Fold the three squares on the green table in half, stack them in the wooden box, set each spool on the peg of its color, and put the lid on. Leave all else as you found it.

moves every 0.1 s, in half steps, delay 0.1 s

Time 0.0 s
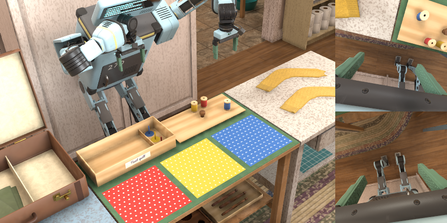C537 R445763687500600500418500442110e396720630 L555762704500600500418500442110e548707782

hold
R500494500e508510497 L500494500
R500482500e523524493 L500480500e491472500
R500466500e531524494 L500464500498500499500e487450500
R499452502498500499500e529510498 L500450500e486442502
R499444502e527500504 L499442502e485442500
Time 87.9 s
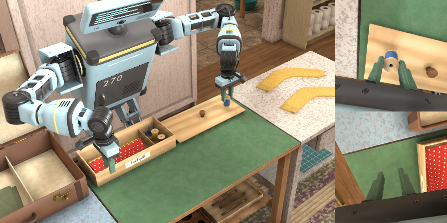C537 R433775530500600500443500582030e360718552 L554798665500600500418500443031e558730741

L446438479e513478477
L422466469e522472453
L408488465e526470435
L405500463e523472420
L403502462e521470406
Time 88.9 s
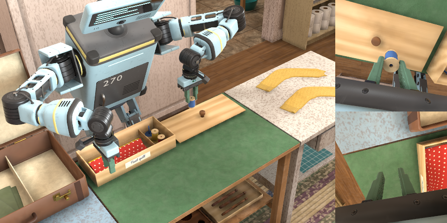C537 R433775530500600500443500582030e360718552 L511787648501600501418501443031e565716702

hold
L502500501
hold
hold
hold
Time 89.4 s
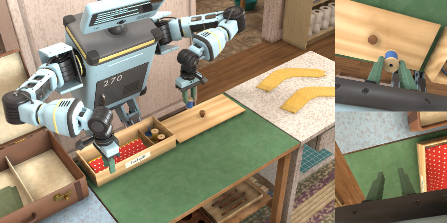C537 R433775530500600500443500582030e360718552 L510787647500600501418500443031e564716699

hold
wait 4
L483500488
L466500473
L447502458
L431502449e470484392
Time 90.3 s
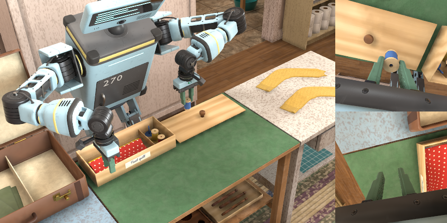C537 R433775530500600500443500582030e360718552 L506787645500600501418500443031e564715692

L420502450498500499500e460482385
L415502461e453490392
L411502474e447498401
L413502484e444494411
L427502491
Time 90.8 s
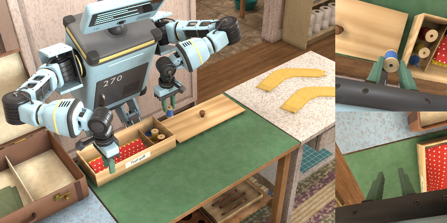C537 R433776530500600500443500582030e360719552 L484788633500600501418501443031e552712663

L447502496
L472500498
hold
L500500500
hold
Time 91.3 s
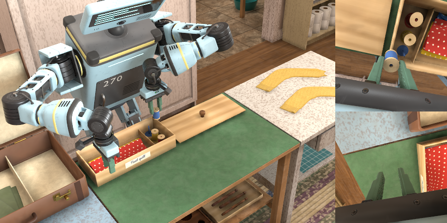C537 R433775530500600500443500582030e360719552 L472788632500600500418500443031e543711651

L497500497
L479500488
L462502478
L456514476
L463526481
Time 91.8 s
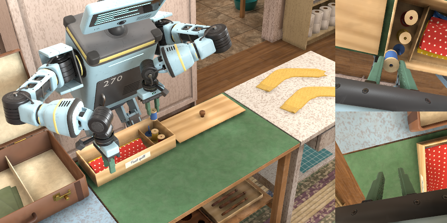C537 R434775530500600500443500582030e360719552 L469788630500600501418500443031e540712647

L481538489
L495546496
L500548500
L500548500498500499500e493524490
L501546498e489524491
